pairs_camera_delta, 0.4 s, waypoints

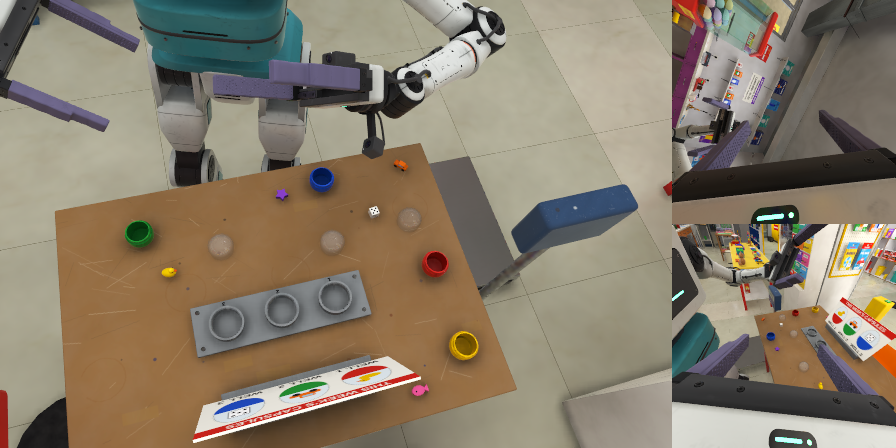R -315 -203 723, 81 33 48, -16 92 -36, 128. L -105 -174 613, -78 10 -62, 63 11 -77, 128. Base. Camera 925, 9 -41 -91

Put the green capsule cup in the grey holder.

L: position x=-53 y=-53 z=+78 rotation rx=-28.8 ry=+27.0 rz=+3.5 | base forward=+0 left=+0 turn_left=+0.0
